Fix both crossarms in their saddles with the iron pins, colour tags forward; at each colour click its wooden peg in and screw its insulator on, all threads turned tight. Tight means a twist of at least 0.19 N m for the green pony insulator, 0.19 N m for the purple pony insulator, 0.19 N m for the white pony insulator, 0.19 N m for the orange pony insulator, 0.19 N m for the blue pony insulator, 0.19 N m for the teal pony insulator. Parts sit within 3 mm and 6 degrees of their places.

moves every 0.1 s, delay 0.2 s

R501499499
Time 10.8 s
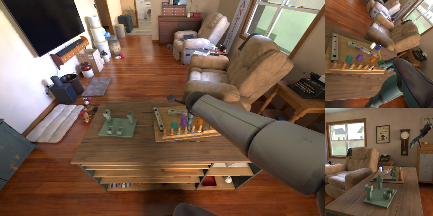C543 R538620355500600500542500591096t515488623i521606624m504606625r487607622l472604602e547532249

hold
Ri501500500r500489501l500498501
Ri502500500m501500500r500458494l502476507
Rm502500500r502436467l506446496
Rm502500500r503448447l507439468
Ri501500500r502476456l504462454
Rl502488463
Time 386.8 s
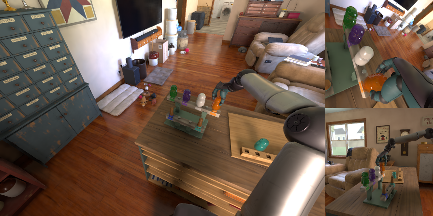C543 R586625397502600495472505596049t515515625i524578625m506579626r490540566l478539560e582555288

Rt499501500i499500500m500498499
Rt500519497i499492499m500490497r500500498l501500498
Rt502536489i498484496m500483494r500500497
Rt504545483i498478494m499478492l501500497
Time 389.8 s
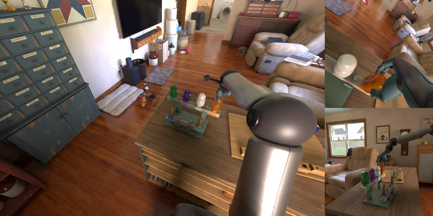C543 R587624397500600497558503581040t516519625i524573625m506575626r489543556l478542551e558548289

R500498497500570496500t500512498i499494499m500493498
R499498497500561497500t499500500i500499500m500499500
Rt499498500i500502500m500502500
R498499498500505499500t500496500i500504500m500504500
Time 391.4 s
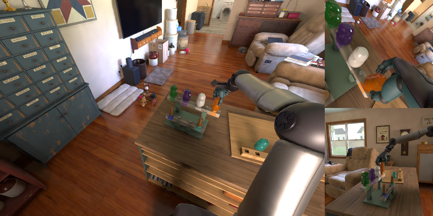C543 R586625397502600495495505600049t516514625i524578626m506579625r490540564l479539557e572550287

R503497499501445504500t499500500i500494500m500495500
R502498498501475502500t499506499i499497499m500497499
R501499498501507501500t501524494i499489497m500489496r500500497l501501498
R500499498501539499500t502541487i498482495m500482494
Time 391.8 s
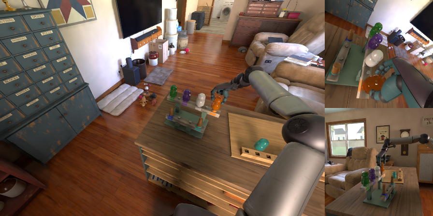C543 R586624397502600497432504574044t516515625i524573626m506575626r490540566l478539560e590564293

R500500499501558499500t504544483i498480494m500479492l501501497
R500500499501565498500t504542484i497479494m499478492r500500497l501500497
R501500498502566498500t505539486i497480494
R502500498502565498500t504535489i497482496m499481494r500500497l500500498
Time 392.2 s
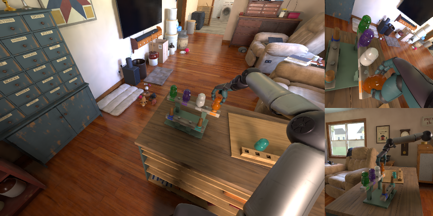C543 R586625397501600496467504594039t514519624i525572625m507575625r490540563l479540557e586558289

R502500498502564498500t504531491i498484496m500483495r500500497l500500498
R502500498501565497500t503525494i498487497m501486496l500500498
R502499498501568497500t502521496i498489498m500488497r500501497l500501498
R502499498500572497500t501518496i498490498m500489497l500501498
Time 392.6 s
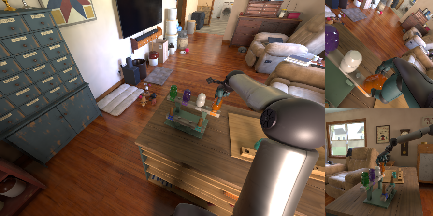C543 R586625397500600497538503592039t515519624i524572625m506575625r490540560l479540554e564548288

R501500498500574496500t501518496r500501498
R500500497500571496500t501511498i499494499m500493498
R499499497500563496500t500502500i500499500m500499500r500500501l500500501
R499499497500544497500t500498500i500502500m500502500r500499501
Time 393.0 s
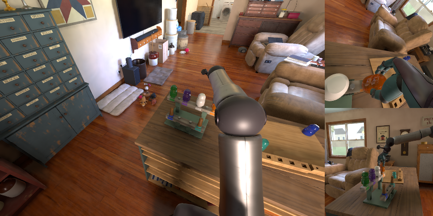C543 R587625397500600497593501537040t516518624i524572625m506575626r490541557l478541552e545554298

R498499498500511499500t500497500i500504500m500504500
R499499498500478500500t500494500i500505500m500505500r500500502l500499501e503479483
R499499497499452502500t500496500i499504500m500504499r500500503l501498503
R499499498499437502500t500499500m500500499r500499504
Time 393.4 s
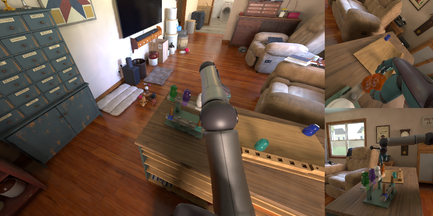C543 R587625397501600497600499496047t515516624i525576626m506579626r490540558l478540553e541568310

R500500498499429502500i499501500m500497500l501499503
R499500499500427502500t500502500m500497500r500500502
R499499498501430502500r500500502l500500502
R500497499501433501500r500500502
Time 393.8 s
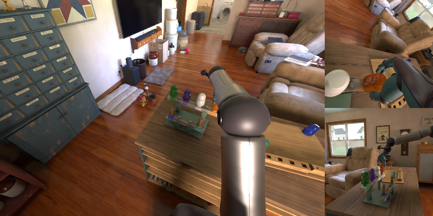C543 R587625397500600496580502560051t515514624i524579626m506580625r490539562l479538556e546553297

R500496499501435501500r500500502l500500502
R501496500501435502500
R501496500501433503500r500501501
R502496500501430504500t500502500i500497500m500498500r500501501l500501501
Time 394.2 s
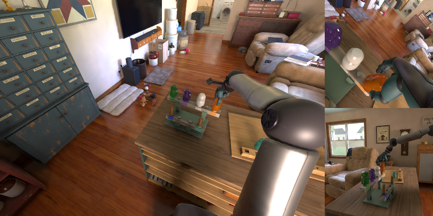C543 R586625397502600495517505598049t515515624i523579626m506579625r490540565l479538558e565548288

R503495499502434504500t499500500i500495500m500495500
R503496499502441504500i500495500m500495500
R503498498501458503500i500494500m500495500
Rt500512499i500495499m500495499
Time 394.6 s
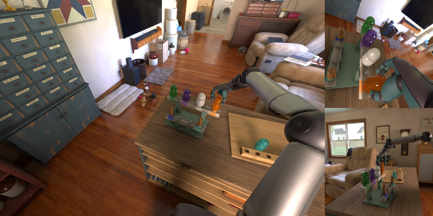C543 R586624397502600496445504583046t516515624i523575626m506576625r490540566l478539559e587560290

R501500498500490501500t502530493i499488497m500489496r500500497l501500498
Rt504544485i498482494m499482493
Rt503544484i498480494m499480492r500500497l501500497
Ri498479494m499477492r500500497l501500497
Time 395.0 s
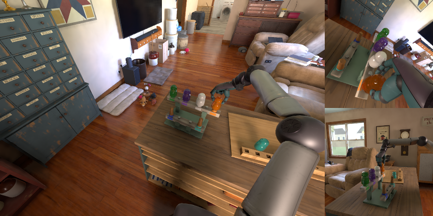C543 R587624397501600497424503564041t516517624i523571625m506574625r490541565l479539559e592570297

R500499499500505500500t502537488i498482495m500480493
R500499499501518500500t501529492i498486496m500484495r500500497l500500498
R499499499501534499500t501528492i498487497m500485495r500500497l500500498
R499500499501551499500t501524494i499489497m500487496l500500498
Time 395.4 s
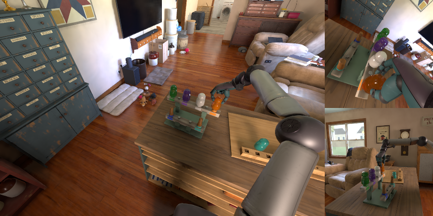C543 R586624397502600497425503566040t516518624i524571625m506574625r490540561l479539555e591570297

R500501499501562498500t501521495i499491498m500489497r500501497l500501498
R500501498502567498500t502523495i499490498m500488496l500501498
R501501498502567498500m500487496r499501498
R502501498502565498500t503526494i499489498m500486496r499501499l500501499
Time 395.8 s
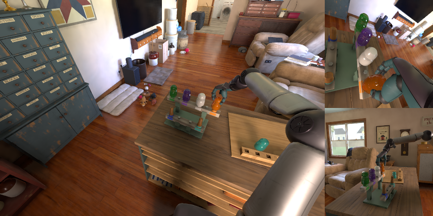C543 R586625397502600496472504596040t515517624i524571625m506574625r491541558l479540553e585557289

R502501498502564498500t503529493i498487497m500485496l500501499
R502500498501566497500t503531492i498486497m499483495r500501499
R501500497501569497500r500502499l500501499
R501501497501572496500t503530492i498485496e446530539
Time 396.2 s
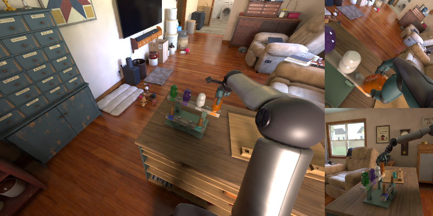C543 R586625397500600497543503590040t515518624i524571625m507575625r490542557l478541551e562548289

R501501497501574496500t503528493i498486497m499484495
R501501497500570496500t501514498i499493499m500492498r500499500
R500501498500561497500t499500500i500501500m501500500
R499501497500535498500t499498500i500502500m500502500
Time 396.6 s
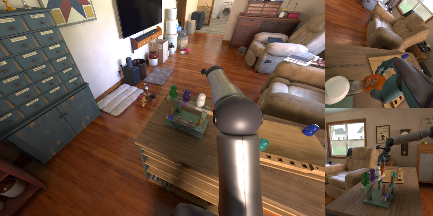C543 R587625397500600498595501532040t516518624i524571625m506575625r490543556l478542551e544555299

R499501497499502499500t500496500i500504500m500504500
R499500496499470500500
R499498497499447501500
R499499498499434502500i500501500m500499500
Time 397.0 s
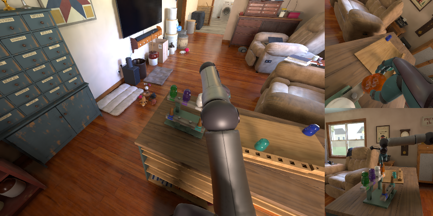C543 R587625397501600498600499499047t515515624i524575626m506579626r490542556l478542551e541567309

R500499498499428502500m500499500
R500499498499428501500
R500498498500430501500
R499498499501433501500i500501500r500499502l500499501
